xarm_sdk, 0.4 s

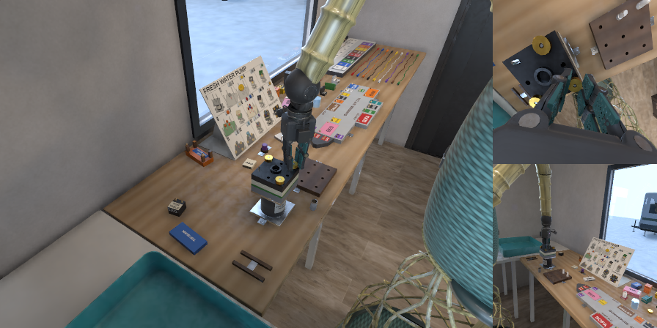R 537 47 194, -1 0 -100, -61 -79 1, 22. Base. Camera 193 676 744, 50 -60 -63, -77 -64 0
arm.set_servo_cartesian([537.5, 47.1, 193.7, 179.7, 0.1, -37.5])
arm.set_gripper_position(165)
base.move(0.0, 0.0, 0.0)

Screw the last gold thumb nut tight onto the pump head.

arm.set_servo_cartesian([538.6, 45.7, 194.0, 179.7, 0.2, -38.0])
arm.set_gripper_position(318)
